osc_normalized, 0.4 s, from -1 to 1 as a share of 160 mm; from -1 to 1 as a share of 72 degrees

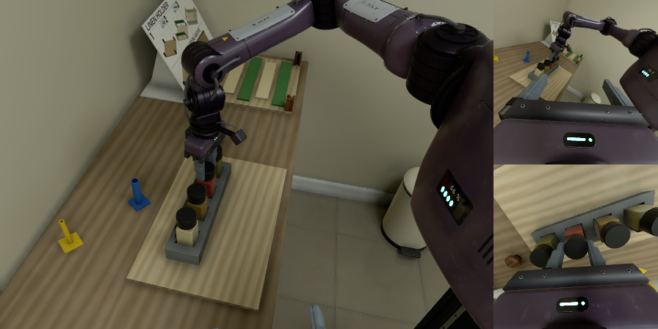R 421 -431 131, 0 0 -100, 57 82 0, 43. L 395 68 370, -18 -97 -16, -89 9 44, 110. Camera 473 238 805, -16 -70 -70, -99 16 7

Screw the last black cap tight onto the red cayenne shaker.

[0.001, 0.002, -0.003, -0.003, 0.004, -0.109, 0.03, 0.000, 0.000, 0.000, 0.000, 0.000, 0.000, -1.00]
